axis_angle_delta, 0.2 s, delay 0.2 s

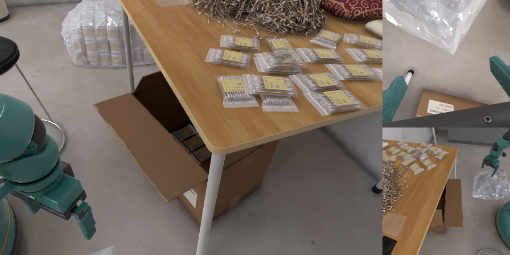R 168 -523 433, 0 0 -100, 0 100 0, 110. Camera 23 -804 900, 69 24 -69, 38 -92 6

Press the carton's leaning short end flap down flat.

position: 5.5 0.3 -1.4; rotation: -0.06 -0.31 0.95 11.8; gripper: 7.0
